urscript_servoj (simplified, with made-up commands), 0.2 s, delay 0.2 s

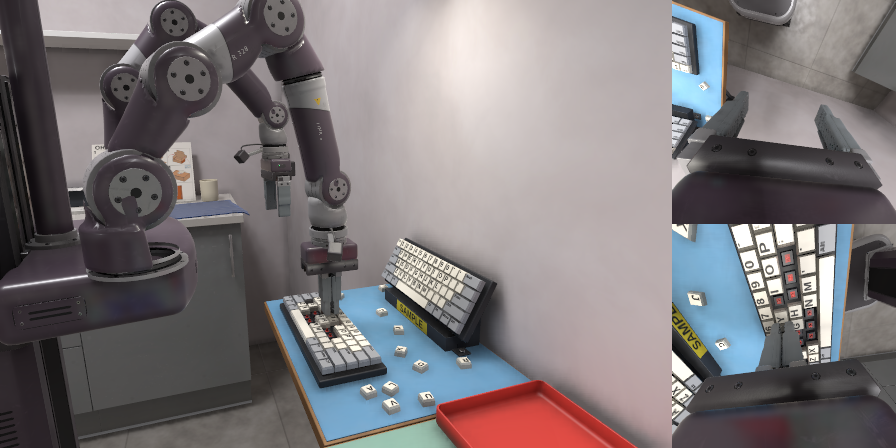R joints -7 30 14 122 0 14 -76, 370 -151 46, 0 0 -100, -99 13 0, 6. L joints -2 5 21 112 0 42 2, 382 178 177, 0 0 -100, 0 100 0, 94. Torso joints 693. Base. Camera 67 -816 369, 42 88 -22, 90 -44 -2
right: servoj([-0.1208, 0.5164, 0.2475, 2.1377, 0.0084, 0.2406, -1.3257])
right: rq_move(239)
left: servoj([-0.0339, 0.0924, 0.3649, 1.9602, -0.0009, 0.7248, 0.0344])
left: rq_move(0)
set_torso([0.693])
set_base([0.000, 0.000, 0.0000])

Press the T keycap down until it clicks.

right: servoj([-0.1207, 0.5577, 0.2650, 2.1156, 0.0109, 0.2055, -1.3283])
right: rq_move(233)
left: servoj([-0.0347, 0.0978, 0.3637, 1.9542, -0.0013, 0.7283, 0.0356])
set_base([0.000, 0.000, 0.0001])
